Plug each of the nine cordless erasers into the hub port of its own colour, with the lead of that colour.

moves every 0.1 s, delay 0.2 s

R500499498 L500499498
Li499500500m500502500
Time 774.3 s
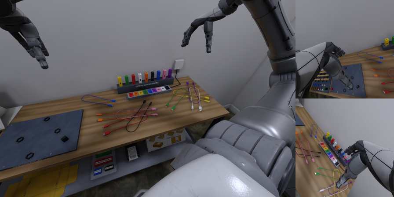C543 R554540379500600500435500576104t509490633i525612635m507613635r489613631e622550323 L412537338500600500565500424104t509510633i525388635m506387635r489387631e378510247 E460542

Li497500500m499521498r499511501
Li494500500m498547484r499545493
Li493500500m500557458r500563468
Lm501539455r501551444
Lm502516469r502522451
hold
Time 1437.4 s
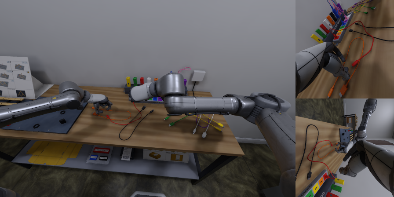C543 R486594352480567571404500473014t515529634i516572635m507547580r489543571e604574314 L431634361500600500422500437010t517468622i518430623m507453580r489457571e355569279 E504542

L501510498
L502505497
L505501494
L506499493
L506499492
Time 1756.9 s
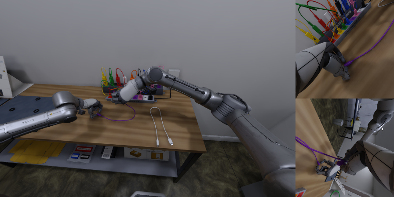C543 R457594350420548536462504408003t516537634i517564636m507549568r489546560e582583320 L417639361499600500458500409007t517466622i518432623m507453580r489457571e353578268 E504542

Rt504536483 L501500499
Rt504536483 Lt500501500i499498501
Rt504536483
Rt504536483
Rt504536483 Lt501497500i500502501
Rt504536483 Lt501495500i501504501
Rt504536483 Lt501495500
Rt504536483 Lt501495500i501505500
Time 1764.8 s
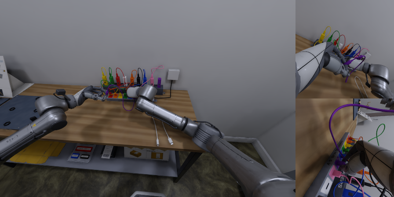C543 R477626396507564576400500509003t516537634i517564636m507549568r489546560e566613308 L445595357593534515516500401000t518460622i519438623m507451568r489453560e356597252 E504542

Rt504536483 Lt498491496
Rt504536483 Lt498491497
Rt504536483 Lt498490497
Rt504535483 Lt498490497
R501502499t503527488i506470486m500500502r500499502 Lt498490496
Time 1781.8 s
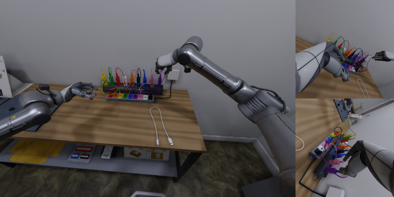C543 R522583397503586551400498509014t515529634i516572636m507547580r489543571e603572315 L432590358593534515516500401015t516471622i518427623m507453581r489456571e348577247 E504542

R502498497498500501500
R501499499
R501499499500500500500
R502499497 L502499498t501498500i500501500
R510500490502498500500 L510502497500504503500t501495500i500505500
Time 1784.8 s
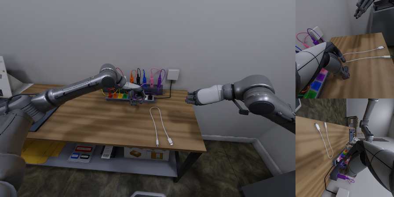C543 R554593348480567571404500473014t515529634i516572636m507547580r489543571e646582261 L488614359509597479408500460006t517465622i519433624m507453580r489457572e385577314 E504542

L517510504512516503500
L517510505512515503500
R499499499 L519513508511514502500
L522517510509511501500
L521519514505506501500
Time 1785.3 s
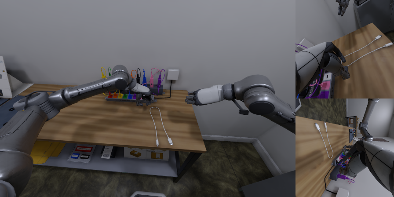C543 R554593348480567572404500473014t515529634i516572636m507547580r489543571e646582261 L497620363500600497401500486006t517465622i519433624m507453580r489457572e395579320 E504542

L517517515502502500500
L509510510
L502503503
hold
L499499499
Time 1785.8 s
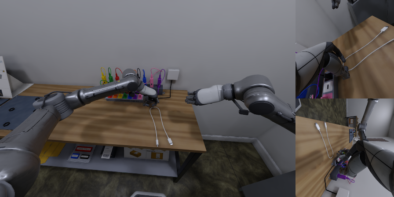C543 R554593347480567571404500473014t515529634i516572636m507547580r489543571e646582261 L503626368500600499401499489006t517465622i519433624m507453580r489457572e403583323 E504542

hold
hold
L498499499
R498499499
L498499499
hold
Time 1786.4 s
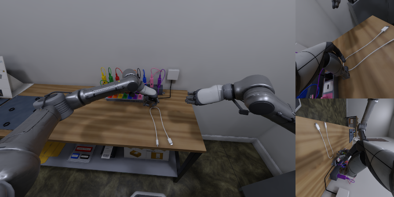C543 R554593347480567571404500473014t515529634i516572636m507547580r489543571e646582261 L503626368500600500401500489006t517465622i519433624m507453580r489457572e403583323 E504542

hold
L499512499500501500500
L498523499
L498528498
L499523499
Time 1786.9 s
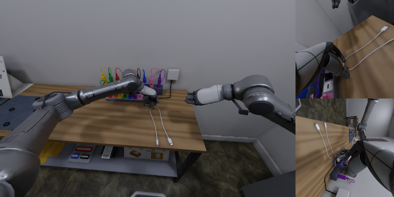C543 R554593348480567571404500473014t515529634i516572636m507547580r489543571e646582261 L503631368500600499401499490006t517465622i519433624m507453580r489457572e403585322 E504542

L499517499
R499499499 L499510499
L499505499
L499503499
Li499500500
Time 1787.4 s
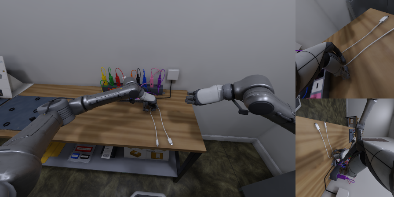C543 R553593348480567571404500473014t515529634i516572636m507547580r489543571e646582261 L503639368500600500401500490006t517465622i519433624m507453580r489457572e404589321 E504542

Li499499500
hold
Li499499501
Lt500499500
Lt500496500i500503501
hold
Lt500496500i500503501
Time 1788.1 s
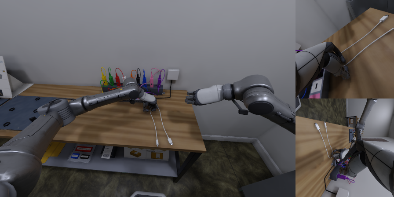C543 R553593348480567571404500473014t515529634i516572636m507547580r489543571e646582262 L503639368500600500401500490003t517463622i518434623m507453580r489457572e404590321 E504542

Lt500496501i500504501
Lt500496501
Lt501495500i501504501
Lt501495500i501504501
L498501499i501504501
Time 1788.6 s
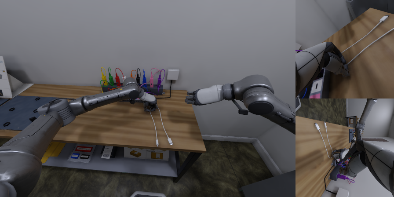C543 R553593348480567572404500473014t515529634i516572636m507547580r489543571e646582262 L503639368500600500401500490000t518458623i519438623m507453580r489457572e404589321 E504542

Lt501495500i500504500
L498502499t501495500i500505500
hold
L498502499t501498499i500501500
L498502499t501494498i501504498m500500499r500500499
Lt501492497i501506497m500500497r500500497
L498501499t501492497m500500496
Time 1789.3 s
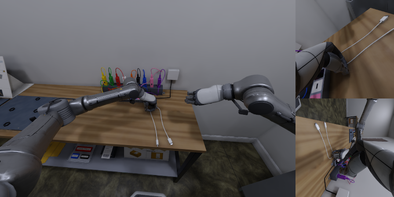C543 R553593348480567571404500473014t515529634i516572636m507547580r489543571e646582262 L503639368500600500401500490000t519453623i520442624m507453580r489457571e404589321 E504542

Lt501493497r500500497
Lm500500497r500500497
Lm500500497r500500497
Lm500500497r500500497
Lm500500497r500499497
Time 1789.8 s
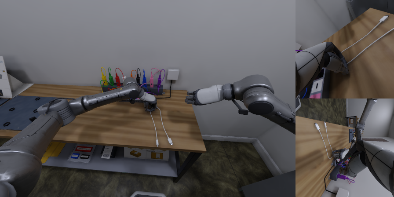C543 R553593348480567571404500473014t515529634i516572636m507547580r489543571e646582261 L503639368500600500401500490000t519453623i520442624m507453574r489456566e404589321 E504542

L499499499m500500497
L499498499m500499498r500499498
L499497499m500499498r500499498
L498494498
L498490498
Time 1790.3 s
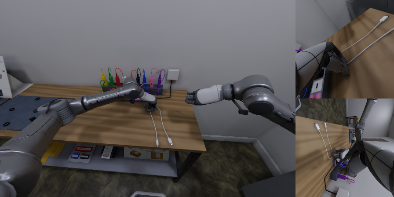C543 R553593348480567571404500473014t515529634i516572636m507547580r489543571e646582261 L503638368500600500401500490000t519453623i520442624m507452570r489455562e404589321 E504542

L498484497
L497478496
L495468493
L493459491
L493454491
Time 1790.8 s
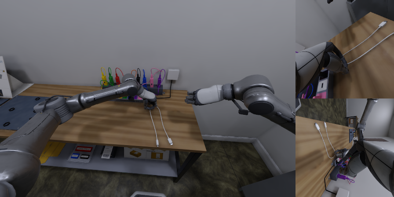C543 R553593348480567571404500473014t515529634i516572636m507547580r489543571e646582261 L501627366500600500401500490000t519453623i520442624m507452569r489455562e401585321 E504542

L493454492
L495460494
L497468496
L498477497
L498483498
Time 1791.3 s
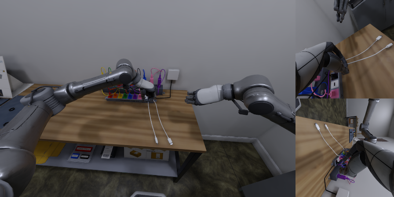C543 R553593348480567571404500473014t515529634i516572636m507547580r489543571e646582261 L499607363500600500401500490000t519453623i520442624m507452569r489455562e398574323 E504542

L499491499
L499496499
hold
L499499499
hold
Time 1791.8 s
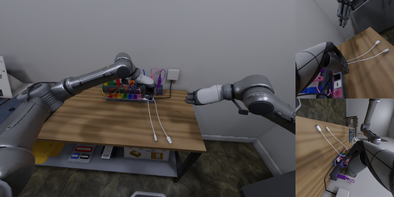C543 R553593348480567571404500473014t515529634i516572636m507547580r489543571e646582261 L499604363500600500401500490000t519453623i520442624m507452569r489455562e398572324 E504542

hold
hold
hold
hold
hold
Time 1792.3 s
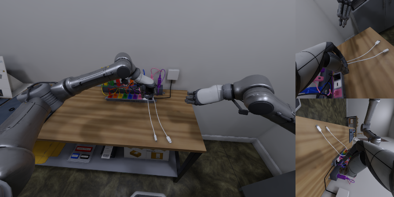C543 R553593348480567571404500473014t515529634i516572636m507547580r489543571e646582261 L499604363500600500401500490000t519453623i520442624m507452569r489455562e398572324 E504542

hold
hold
hold
hold
L499495497
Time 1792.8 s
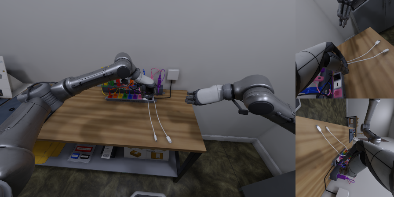C543 R553593348480567571404500473014t515529634i516572636m507547580r489543571e646582261 L499604363500600500401500490000t519453623i520442624m507452569r489455562e398572324 E504542

L499489495
L498484494
L497480492
L496473489
L494465488
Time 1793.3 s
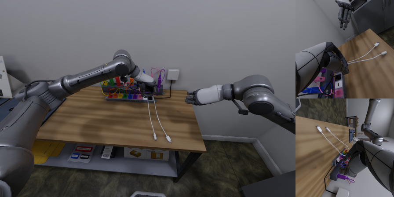C543 R553593348480567571404500473014t515529634i516572636m507547580r489543571e646582261 L498599361500600500401500490000t519453623i520442624m507452569r489455562e397569324 E504542

L493460487
L492459487
L492460487
L491460488
L490460489e494474498
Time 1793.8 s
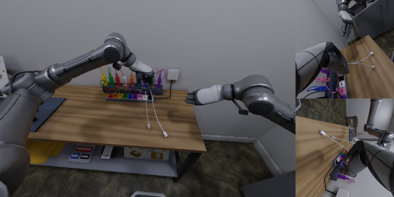C543 R553593348480567571404500473014t515529634i516572636m507547580r489543571e646582261 L495580355500600500401500490000t519453623i520442624m507452569r489455562e394558324 E504542

L490460489
L489460490
L489462491
L491468493
L493476494
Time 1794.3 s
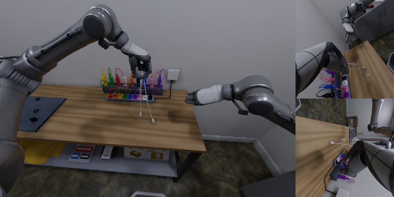C543 R553594348480567571404500473014t515529634i516572636m507547580r489543571e646582261 L490560350500600500401500490000t519453623i520442624m507452569r489455562e391546322 E504542

L494482496500500500500
L495486497
L497492498
hold
hold
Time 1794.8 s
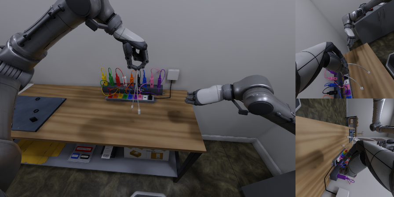C543 R554594348480567571404500473014t515529634i516572636m507547580r489543571e646582261 L488552349500600500401500490000t519453623i520442624m507452569r489455562e390541321 E504542

hold
hold
L499499498
hold
hold
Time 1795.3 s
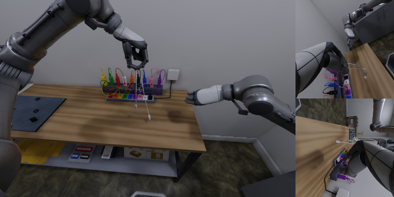C543 R553594348480567571404500473014t515529634i516572636m507547580r489543571e646582261 L488552349500600500401500490000t519453623i520442624m507452569r489455562e390541321 E504542

hold
hold
hold
hold
hold
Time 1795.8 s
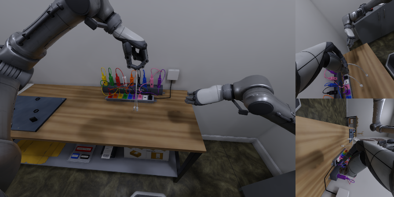C543 R554594348480567571404500473014t515529634i516572636m507547580r489543571e646582261 L488552348500600500401500490000t519453623i520442624m507452569r489455562e390541321 E504542

hold
L495499498
L491498496
L484497495
L480496494500501500500
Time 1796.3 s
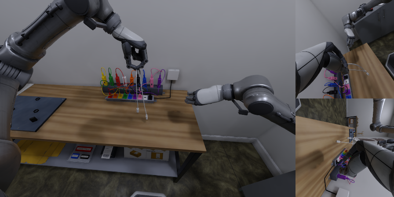C543 R553594348480567571404500473014t515529634i516572636m507547580r489543571e646582261 L486552348500600500401500490000t519453623i520442624m507452569r489455562e389541320 E504542

L474495494
L469494494500501500500
L463494495500501500500
L457493496500502500500
L451493499500502500500
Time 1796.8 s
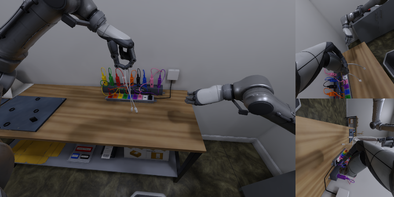C543 R554594348480567571404500473014t515529634i516572636m507547580r489543571e646582261 L471549346500600501400500492000t519453623i520442624m507452569r489455562e379541313 E504542

L447493501499502500500
L446493505499503501500
L446494507e482496477
L447496511500503501500
L446497513500503500500
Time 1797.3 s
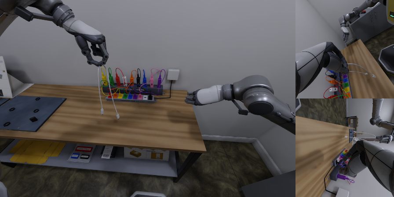C543 R554593348480567571404500473014t515529634i516572636m507547580r489543571e646582261 L447546347500600500400500495000t519453623i520442624m507452569r489455562e366540299 E504542

L447500515500503500500
L449504517500503501500
L454508517500503501500
L460511516500503501500
L468515514
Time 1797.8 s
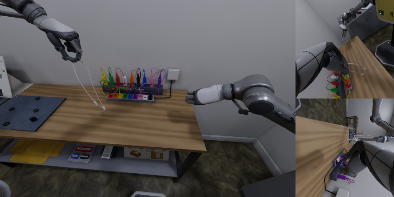C543 R554593348480567571404500473014t515529634i516572636m507547580r489543571e646582262 L421547355501600500400501501000t519453623i520442624m507452569r489455562e362541293 E504542

L476519511500502501500
L485523507
L493525504e498508499
L504526500500500501500e498509499
L515528497e498512498
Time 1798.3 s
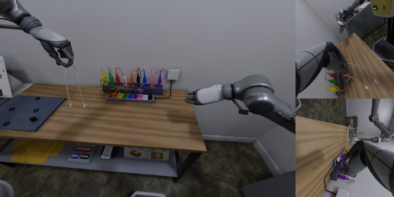C543 R554593348480567571404500473014t515529634i516572636m507547580r489543571e646582261 L410557361501600500400501503000t519453623i520442624m507452569r489455562e361545291 E504542

L527534495e499516500
L534540494e499518501
L537543493
L538542492
L539543492
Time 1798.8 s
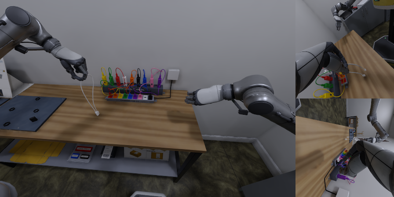C543 R554594348480567571404500473014t515529634i516572636m507547580r489543571e646582261 L424579359500600500400500504000t519453623i520442624m507452569r489455562e360553290 E504542

L540541492
L541541492
L541540492
L541539493
L541539493
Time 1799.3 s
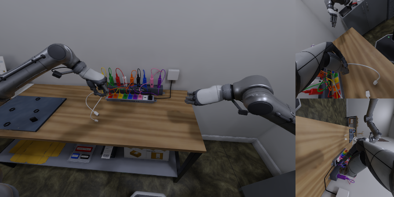C543 R554594348480567571404500473014t515529634i516572636m507547580r489543571e646582261 L443598355500600500400500504000t519453623i520442624m507452569r489455562e363566294 E504542

L542539492
L543538492
L543538492
L543538492
L543538492
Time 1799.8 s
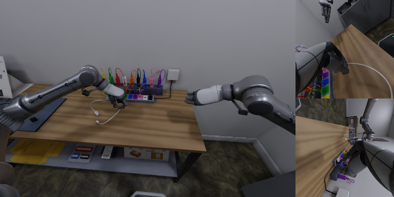C543 R554594348480567571404500473014t515529634i516572636m507547580r489543571e646582261 L466620352500600500400500504000t519453623i520442624m507452569r489455562e373581301 E504542

L543535492
L537530493
L530524495
L521518496
L515512497
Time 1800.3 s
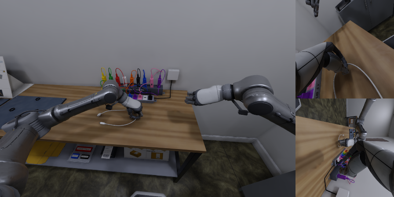C543 R553594348480567571404500473014t515529634i516572636m507547580r489543571e646582261 L485636349500600500400500504000t519453623i520442624m507452569r489455562e385595306 E504542

L508506498
hold
hold
L499499499
Lt501493497
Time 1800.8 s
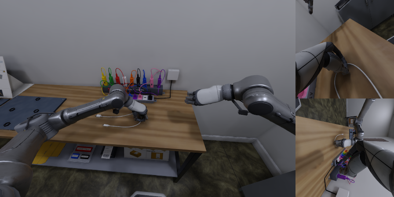C543 R554594348480567571404500473014t515529634i516572636m507547580r489543571e646582261 L488639348500600500400500503000t519453623i520442624m507452569r489455562e388598307 E504542

Lt500498498i500502498m500500502r500500502
Lt499508499i499495499m500503505r500501506
Lt498514499i499489500m500501506
Li499490500r500501506
Lt499508500i499494500m500500503r500501505
Lm500500505
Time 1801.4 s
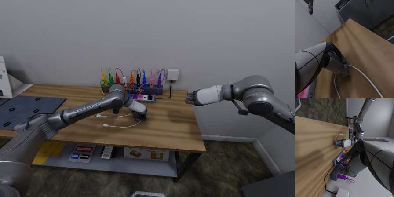C543 R554594348480567571404500473014t515529634i516572636m507547580r489543571e646582261 L488639348500600500400500503003t517463622i519434624m507454575r489456567e388598307 E504542

hold
hold
L499494499
L499486499
L500474499
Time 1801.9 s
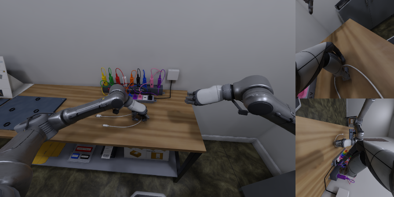C543 R554594348480567571404500473014t515529634i516572636m507547580r489543571e646582261 L488638348500600500400500503010t517468622i518430624m507454580r489457572e388597307 E504542

L500465499
L499463499
L499468499
L500481499
hold
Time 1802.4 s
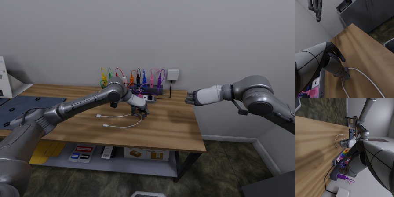C543 R553594348480567571404500473014t515529634i516572636m507547580r489543571e646582261 L488624348500600500400500503010t517468622i518430624m507454580r489457572e387590311 E504542

hold
hold
Rt500499500i500501500 L486497501500497500500t500502500i500498500
L472494503500494500500
L458491505500490500500
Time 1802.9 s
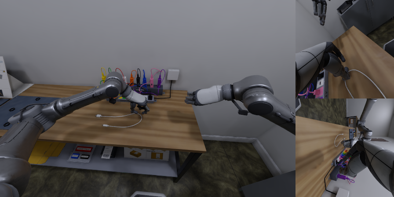C543 R553594348480567571404500473014t515529634i516572636m507547580r489543571e646582261 L486621348500600500400500502011t517468622i518430624m507454580r489457572e386588310 E504542

L450490506500487500500
L445491507500484500500
L446491507500482500500
L449493507500481501500
R499499499 L453494506500481501500
